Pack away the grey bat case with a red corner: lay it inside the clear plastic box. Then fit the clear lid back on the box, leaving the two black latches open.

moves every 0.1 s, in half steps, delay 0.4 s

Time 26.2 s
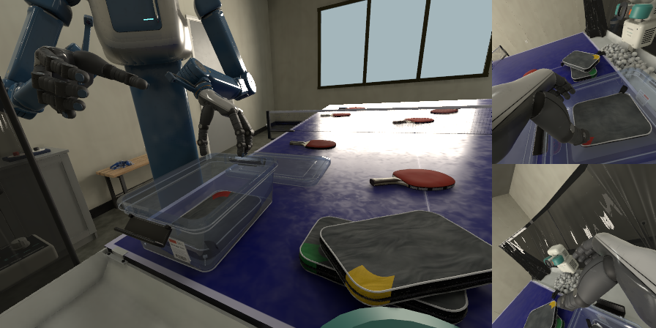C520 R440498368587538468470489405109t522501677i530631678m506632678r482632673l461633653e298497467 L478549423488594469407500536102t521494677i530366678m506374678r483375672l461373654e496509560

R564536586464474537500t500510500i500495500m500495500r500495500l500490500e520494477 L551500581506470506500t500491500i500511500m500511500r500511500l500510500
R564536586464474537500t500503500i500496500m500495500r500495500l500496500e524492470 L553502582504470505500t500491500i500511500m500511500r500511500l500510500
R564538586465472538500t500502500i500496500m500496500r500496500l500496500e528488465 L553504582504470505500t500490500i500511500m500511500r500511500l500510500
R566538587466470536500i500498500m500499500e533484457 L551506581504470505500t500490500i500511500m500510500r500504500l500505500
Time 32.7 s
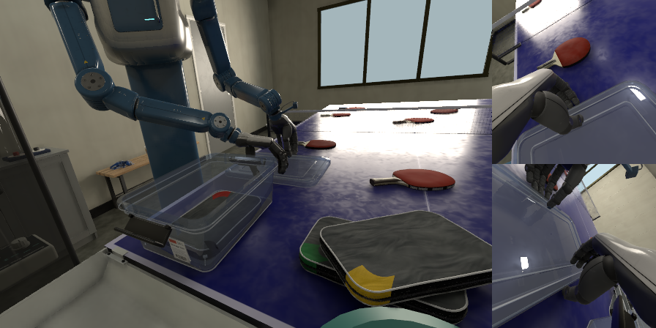C520 R516592469527592471595479524064t520523677i530608678m506608678r482609673l461612655e371497467 L547592526503596472450477417028t521458676i530409678m506408678r482408673l461406655e472498610

R486382488e474474447 L483384477m500506498r500503500e514496503
R487376486t505510499 L482380474i500503499e518500496
R485378485 L482384470499502502500i500504499m500506497r500503499e524502490
R477390480502508501500 L484394459499508502500m500506497e534506480
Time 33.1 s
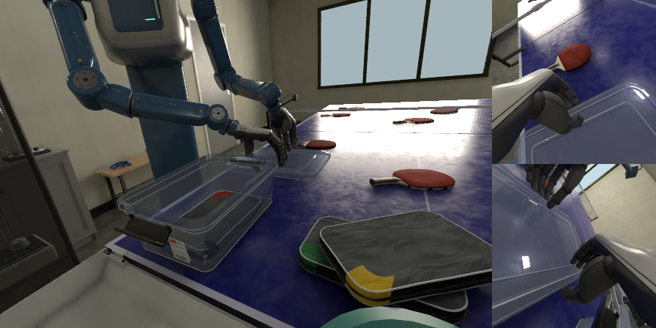C520 R516582468528591471595479524065t522522677i530608678m506608678r482609673l461612655e367495461 L546581525504596472450477417028t521458676i530408679m506408679r482407673l461406655e473496613

R463406475502514501500t505510499 L483410445499514502500m500506497e544510470
R445434467503522499500t505511499 L482436426499522502500m500506498e555514459
R434456461501528498500 L480460411499528502500e559516451
R428480460500534500500t506511499 L479482402497534501500e560516446
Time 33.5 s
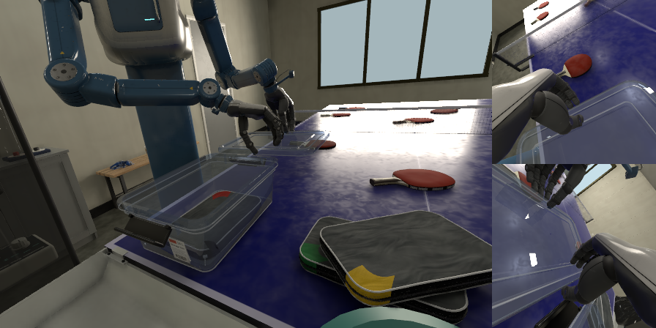C520 R512556462528591471595478524064t521523677i530608678m506608678r482609673l461612655e359488447 L543555520504596472449478417028t521458676i530409678m506408678r482408673l461406655e477495612

R430492461500536500500t506511499 L478494399496536503500i499503499m500507498e557514442
R432498462500538500500t507512499 L478498396498536503500e553512438
R433498465500536500500 L476498395499534502500r500503499e551512432
R434496466500536500500t507512498 L472500393497534501500e548512430
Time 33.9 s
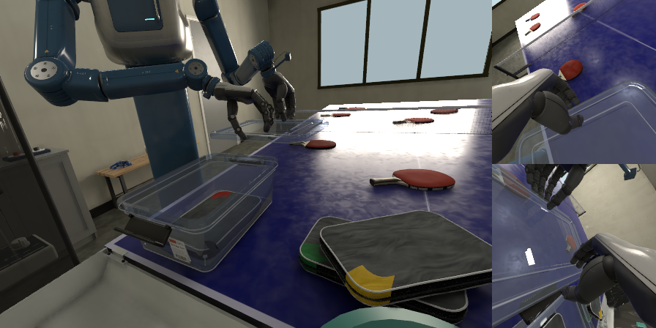C520 R500544454524592467597478508064t520523677i530608678m506608678r482609673l461612655e347491448 L540544505499596472437478426028t521458676i530409678m506408678r482408673l461406655e488498604

R434498466500536500500t508512498 L468500393496536503500i500504499m500507497e544512428
R438496468498538499500t508512498 L466498392496536503500e540510424
R440498472497538501500 L463498390496536503500m500507497e535510421
R442498472500538500500 L461500389497534501500r501502499e530510416
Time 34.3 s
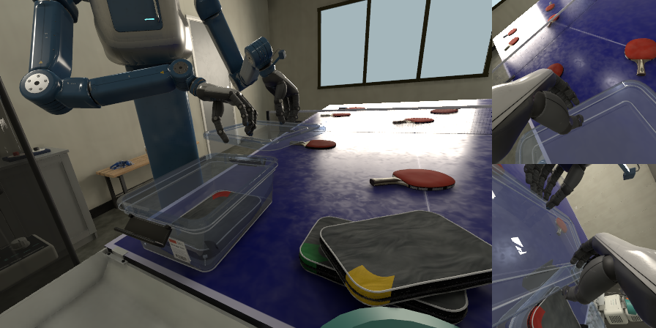C520 R486545444515592463596478484063t520524677i530608678m506608678r482609673l461612655e336497455 L537544484492596474421478443028t521458676i529409678m505409678r482409673l461406655e499500591

R445496472500536500500t509512499 L458500390497534501500e525508413
R448496471498536499500 L455498391496534503500e521506413
R449496472497536501500 L452498389496536503500m501508497e516506413
R451496473498538499500t509513499 L449500390498536503500e511504410
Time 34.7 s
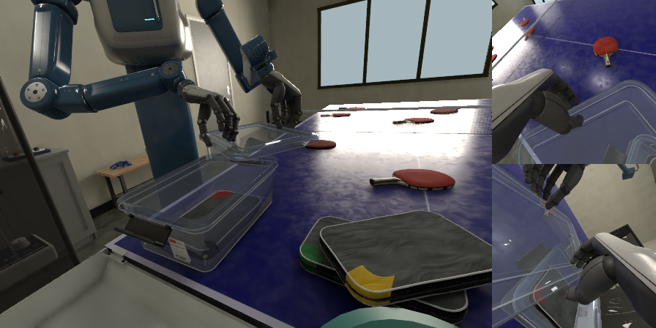C520 R472545436505592461590478461063t520524676i530608678m506608678r482609673l461612655e329501463 L531545463485596476409477465028t521458676i529409678m505409678r482409673l461406655e507502576

R454496472500538500500 L446500390499534502500m501508498e507502408
R456496471500538500500 L444498391497534501500i501504499e503500408
R458496472498536499500 L441500392496534503500e500500409
R461496471498536499500 L438500393496534503500i500505499r500502500
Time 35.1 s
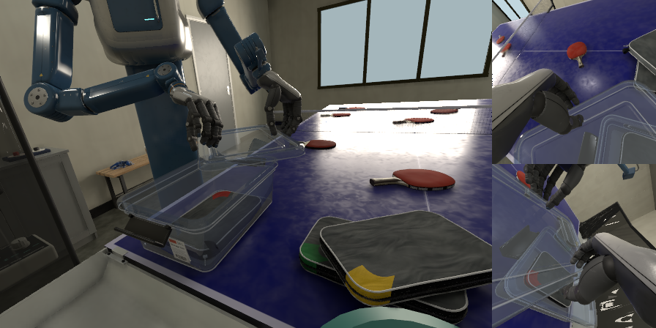C520 R459546429495592460578478441063t521524676i530608678m506608678r482609673l461612655e326504469 L524546440480596481403477488028t521458676i530409678m506409678r483409672l461406655e512502558

R463496472497536501500t509513499 L434500392496534503500
R466496470497538501500 L431498393496536503500
R467496468498538499500 L430500395499534502500
R471496470500536500500t509513498 L430500399499534502500m500509497
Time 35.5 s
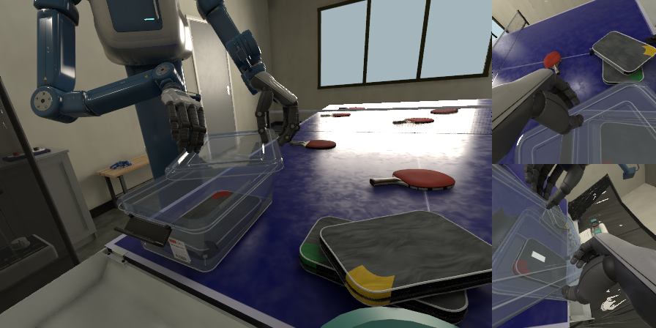C520 R449546423486592463561478424062t521524677i530608678m506608678r482609673l461612655e326507475 L514546418476596487403477512027t521458676i531409678m506409678r483409672l461406655e513502540

R473494471498534499500 L430500408497532501500e482484417
R483494477498526499500 L442498431496524503500
R491492483498518499500 L457498458496514503500i499505499r499502499
L475498484499506502500
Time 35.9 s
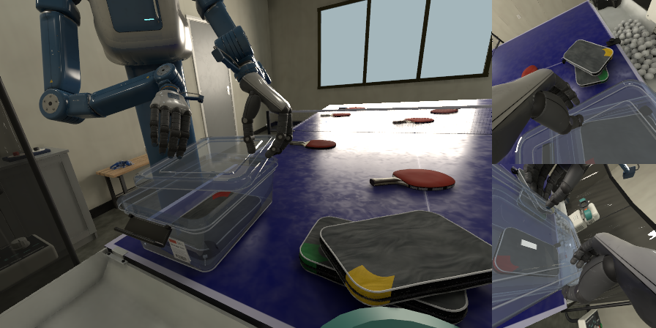C520 R442547418478592467543479412063t521524677i530608678m506608678r482609673l461612655e330508478 L504546399473596492408477532028t521458676i530409678m506409678r482409673l461406655e510501525

R504492497498506499500t510514498 Lm500509496
L488500505499500502500
Lr501501500
R504492497
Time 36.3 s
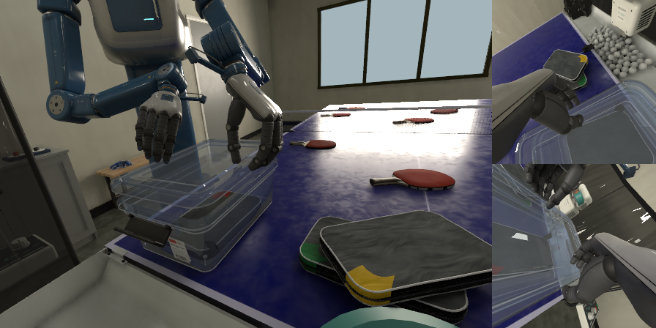C520 R436548413472592472527479406063t521524677i530608678m506608678r482609673l461612655e334509480 L494547383472596497416477549027t521458676i530409678m506409678r482409673l461406655e508498511

R504494497
R504504497 L489512508
R505516498 L489524508
R505524498t509514498 L489532508
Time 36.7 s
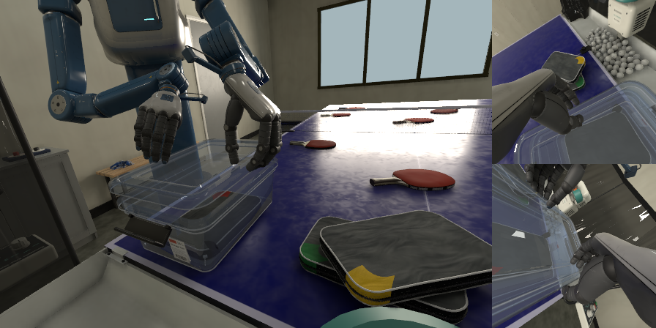C520 R436548413472592472526479406063t521524677i530608678m506608678r482609673l461612655e334509480 L494546383472596497416477549027t521458676i529410678m505409678r482409672l461406655e508498511

R505524498e508500498 L488532505
R505520498e509498496 L488528505
R505514498e509498496 L487522507i500505499
R505512498 L487518507
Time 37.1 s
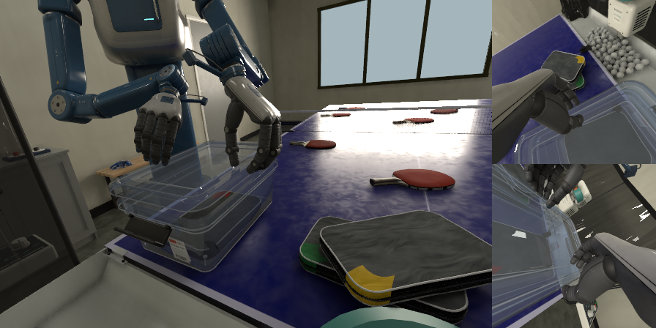C520 R436550413472592472526479406062t522525677i530608678m506608678r482609673l461612655e334509481 L494549383472596497416477549027t521458676i529409678m505409678r482409673l461406655e507498512

R504510500 L487518507
R505512498t509514498 L490520506i500505498
R505512498 L490518506
R506514497 L488520505m501508498
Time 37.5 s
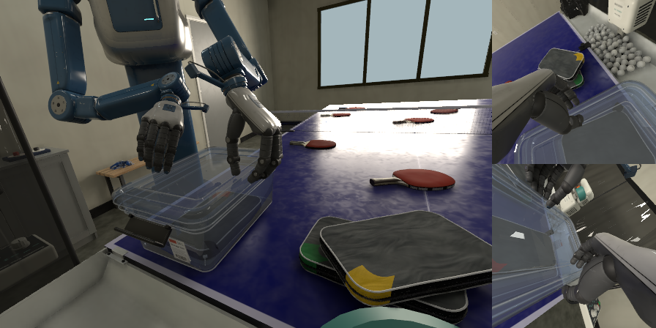C520 R436556413471592472526479406062t521525677i530608678m506608678r482609673l461612655e334509481 L494555383472596496416477549027t521458676i530409678m505409678r482409673l461406655e506499513

R505516496 L487522507i500503499
R505516496498502499500t511512499 Lm500507499
Rt512511499 L487522507i500502500
Rt513511499i502499501 Lm500506499
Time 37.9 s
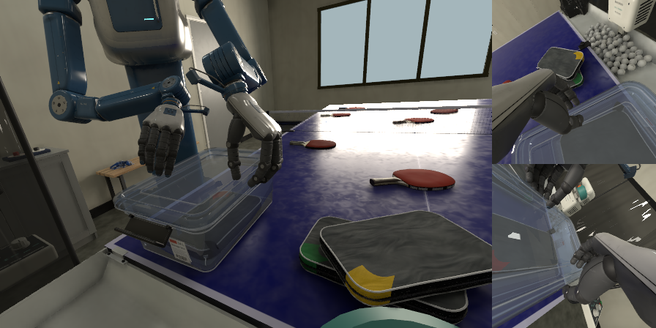C520 R436558414472592472526479406061t520526676i530608678m506608678r482609673l461612655e334509482 L494557383472596496416477549026t521458676i530411677m506411676r482409672l461406655e505499513

Rt514511499
R502512497t514509499i503501501m500502500r500502500l500502500 Lt500502501i500499500m500503500r500497500l500497500
R496508500t515504500i503506501m500505500r500505500l500505500 L493514505t500506500i500494500m500498500r500493500l500494500
R489502503t515500500i503510500m500508500r500508500l500506500 L500506500t500509500i500491500m500494500r500491500l500492500
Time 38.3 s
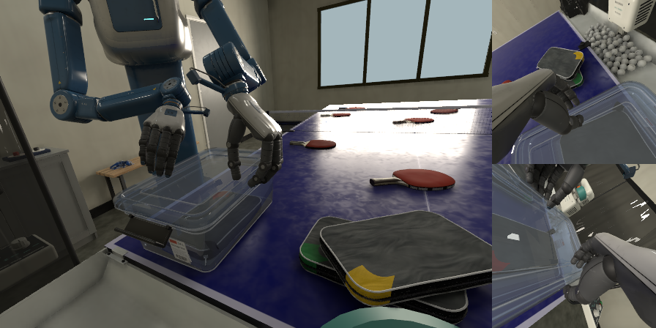C520 R436558414472591471526478406061t519526676i528609677m506608678r482609673l461612655e334509482 L494557382471596496416477549026t521458676i530411677m506411677r482409672l461406655e505499512

R485498506t514498500i502510500r500506500l500505500 L506498497500500500500t500511500i500492500m500493500r500494500
R487490511t510497500i501507500m500503500r500503500l500503500 L511488497t500509501m500493501
R495482518t504496500i500503500 L510480506t500505501
R506480526t500496500i498498500 L511478517t500499500
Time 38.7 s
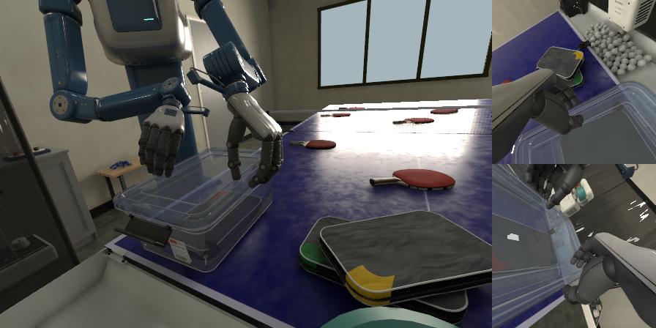C520 R436558414472591470526477406062t521526676i530609678m506611678r482611673l461614655e334510482 L494557382471596497416476549028t521458676i530409678m506410677r482406672l461403655e505499512

R520484546t492495501i498496500e525502509 L518482537t500496500
R533490564t489496500e535506519 L528486552e532498541
R544492577t491497500e542508528 L535492565e539498554
R545494580e546508532 L539496570
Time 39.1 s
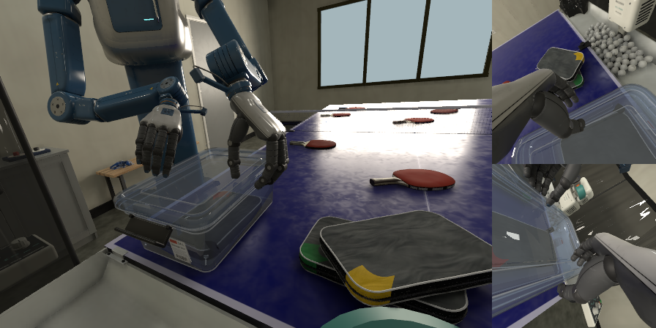C520 R434557415472592471525478406074t534523676i532620678m506616678r482617673l461620655e331510483 L496556381471596497416476549047t521470677i530401678m506402678r482400672l461398655e506499512

R547496581t498499500e547506535 L538498571
R542500581e546504537 L536500568
R536502570e542504532 L526504551
R530504558e534502526 L518510533
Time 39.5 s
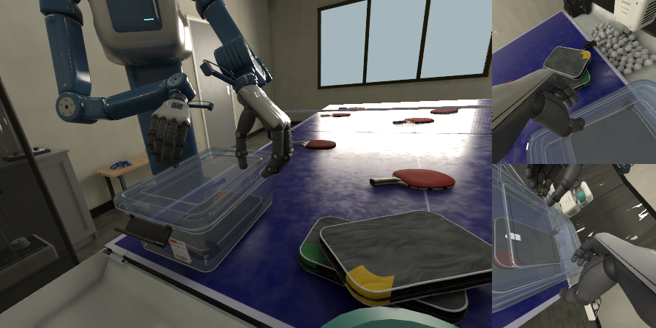C520 R441554429472592471525478406078t523517677i530616678m506616678r482617673l461620655e339512490 L503553393471596496416477549043t521466677i530401678m506402678r482400672l461397655e514498525

R517516535 L506518515
R506524515 L499522506
R497526501 L496522503
R496520500 L497516501
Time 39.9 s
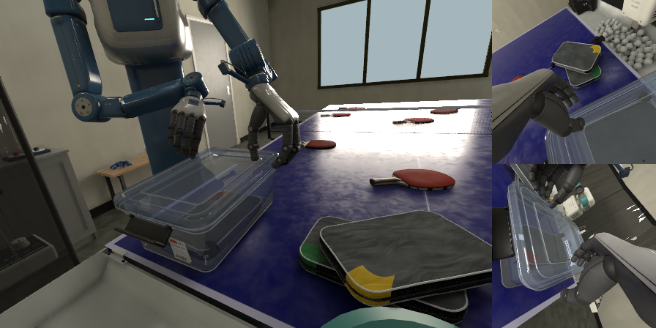C520 R449554442472591471525478406078t521517677i530616678m506616678r482617673l461620655e345513496 L509554404471596496416477549043t521466677i530401678m506402678r482400672l461397655e519498534

R496522500 L496518503
R497524498 L496522503t500498500
R495524497
Ri503498500 L496518503
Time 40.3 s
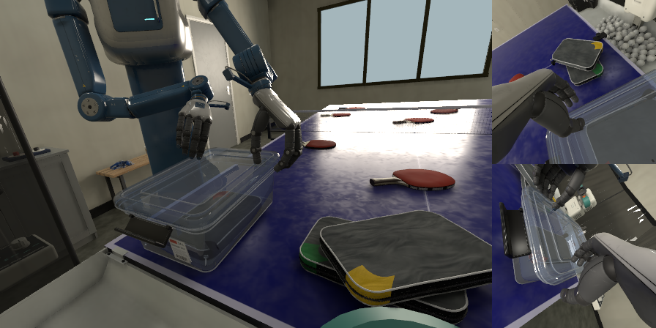C520 R452558447472591470525477406078t521517677i529616678m506616678r482617673l461620655e348513499 L511557406471596497416476549044t521467677i530401678m506402678r482400672l461397655e519498536

hold
Ri504497501
Ri504496501 Lt500497500
R492522498i505495501 L495520504
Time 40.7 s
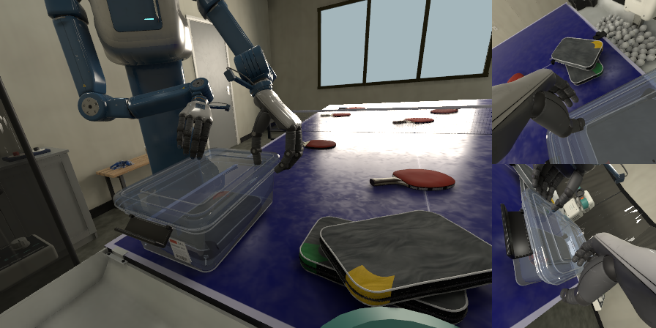C520 R453559447473591468525474407079t521517677i527618678m506616678r482617673l461620655e348513499 L511558406470595497417475549044t521467677i530401678m506402678r482400672l461397655e518498535

R492524498i505494501 L495522504
R492526498 L495524504t500496500
R492528498i505493501 L494526503
Ri505492501 L494526503
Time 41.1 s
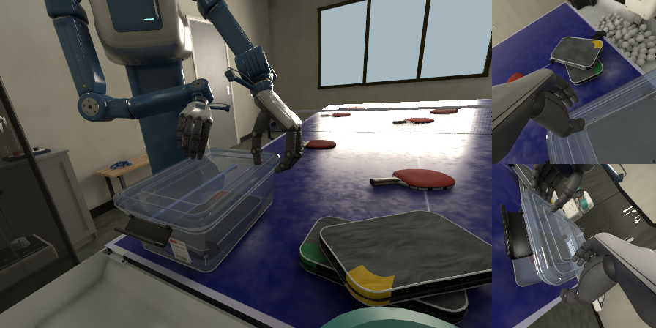C520 R453559447474591467525473407080t521517677i528619677m506616678r482617673l461620655e348513499 L511558406469595497417474549045t521467677i530401678m506402678r482400672l461397655e518498535

Ri504491501 Lt500495499i500501500
Ri504490501
Ri504488501 Lt500494499
R490526497i503487501
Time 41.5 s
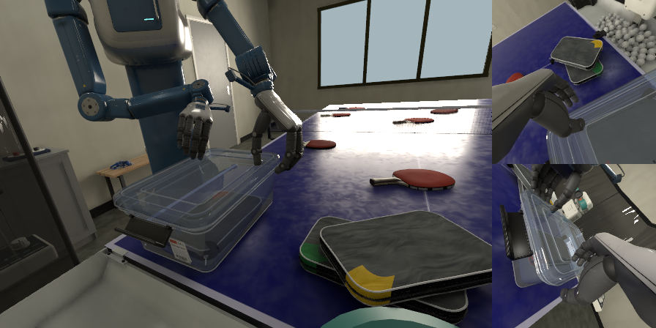C520 R453559447474591466524472407080t521517677i529620678m506616678r482617673l461620655e348513499 L511558406469595498417474549045t521467677i530401678m506402678r482400672l461397655e518498535

R489516499i503486501 L495516504t501493500
R489506499i503485500 L495508504
R489492499i502485500 L495496504t501493500
R489482499i500485499e504498489 L495484502
R484478487i500487499 L487480490
R475480468i499497499 L476482477t500501500
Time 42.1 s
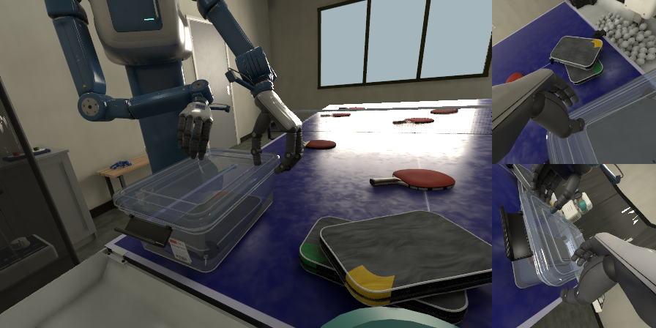C520 R453558447474591466524472407080t521517677i532620679m506616678r482617673l461620655e347513499 L511559406469595498417474549044t521467677i530402678m506402678r482400672l461397655e518498535

R463488447i498508500 L463490459t499504500
R454498434i497511500 L459496445t499505500
R454502426e465492460 L460500444t500503500
R458500431e467490461 L464500453
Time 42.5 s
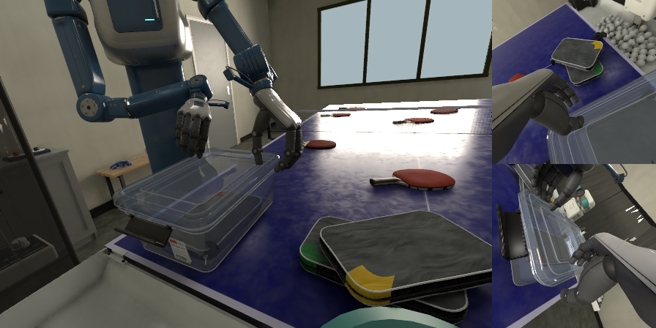C520 R451555445472591470525477406073t521517677i533605678m506616678r482617673l461620655e346513496 L510556404470595497416476549038t522461676i530402678m506402678r482400672l461397655e517499533

R469498449e475492470 L475498468
R479498472 L485498482
R488498489 L492498493
hold
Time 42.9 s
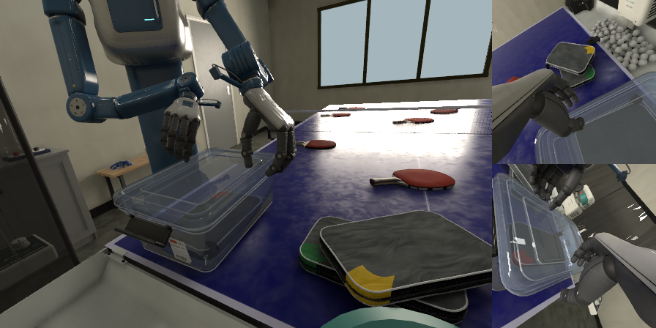C520 R442555431472592472525478406078t521517677i530615678m506616678r482617673l461620655e339512489 L502556394471596497416476549043t521466677i530402678m506402678r482400672l461397655e511499522

hold
hold
hold
hold
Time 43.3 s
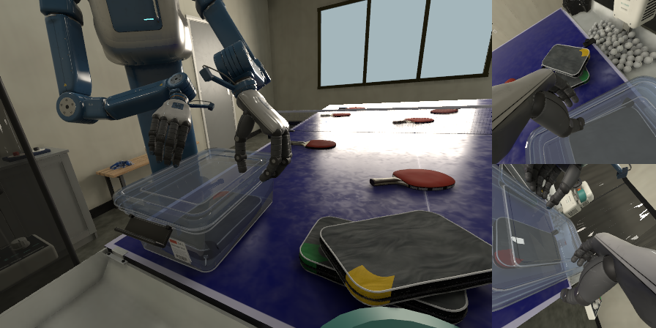C520 R439555425472592472525479406078t521517677i530615678m506616678r482617673l461620655e336511487 L500556390471596497416476549043t521466677i530402678m506402678r482400672l461397655e510499520

R497500501
hold
hold
R497500501
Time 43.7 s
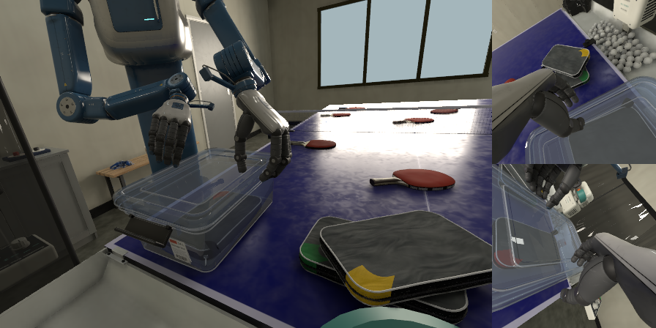C520 R439555425472592471525478406078t521517677i530615678m506616678r482617673l461620655e336511487 L500556390471596497416476549043t521466677i530402678m506402678r482400672l461397655e510499519

hold
hold
R495498504 L496498503t500497500i500502500m500504500r500503500l500503500
R492498507 L495498504t500495500i500503500m500505500r500505500l500505500
R489500508 L493498505i500503500m500505500
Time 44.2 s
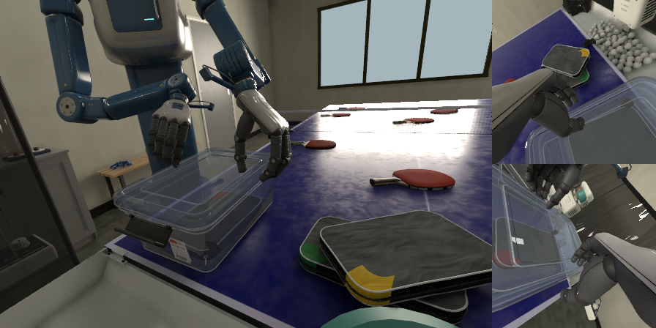C520 R439555425472592471525478406078t521517677i530615678m506616678r482617673l461620655e336511487 L500556390471596497416476549043t521466677i530402678m506402678r482400672l461397655e510499520

R487500507 L493500505t500496500i500503500m500504500r500505500l500505500
R490502506 L491500504t500496500i500503500m500503500r500504500
R493504505 L490502506i500503501m500501500
R496510503 Lt500501500i500499501r500502500l500502500
R497516501 L493502505t500497499i500500499m500502499r500501500l500504500
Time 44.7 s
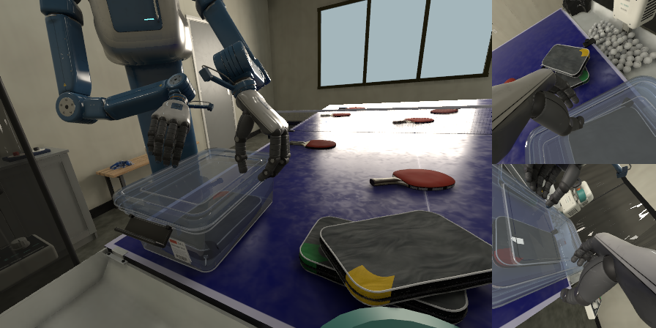C520 R438555426472592471525478406078t521517677i530615678m506616678r482617673l461620655e335511488 L499556390471596497416476549035t522461677i530405678m506406678r482405672l461402655e510500520

R497518501 L495502504t500492498i500503499m500504499r500501500
R496518503 L495504504t501489497i500505498r500502500
R495522502i501501500 Lt501489497i500505499m500505499
R495524502 L495504502t500494498m500504499
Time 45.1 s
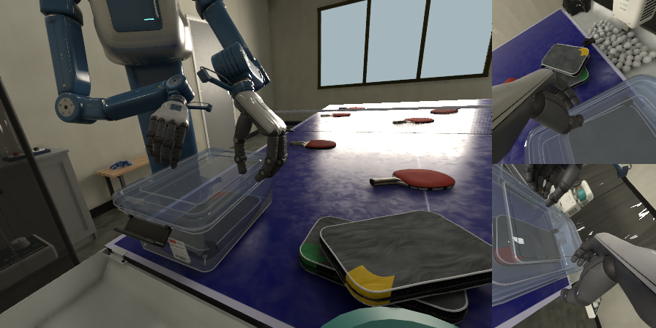C520 R437557426472592471525478406078t521517677i530615678m506616678r482617673l461620655e334512489 L498557391471596497416477549030t522459676i530407678m506407678r482408673l461406655e509500521

R494524499i503500501 Lt500497500i499504500m500505499r500502499l499502500
R494524499 Lt500503501i500502500m500503499
Lt500505502i500501500m500502500r500501500
Ri504498501 Lt499506502i500499500r500499500
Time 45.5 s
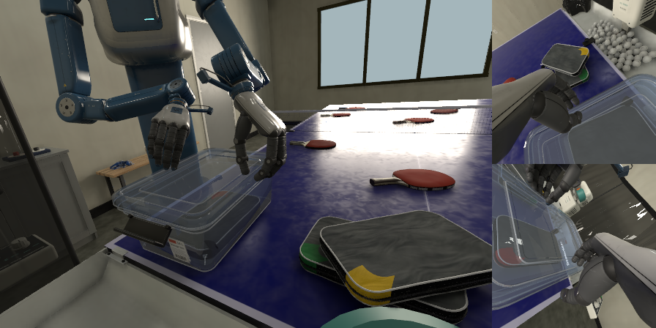C520 R437558426473591469525476406078t521517677i528616677m506616678r482617673l461620655e334512489 L498557391471596497416477549017t523448674i530409677m506409678r482409673l461409655e509500521

Ri505497501 Lt499506501m500501500
Ri505496501 Lt499507502i500500501m500499500r500499500l500495500
Ri505496501 Lr500499500
R493524501i506495501 Lt500504501
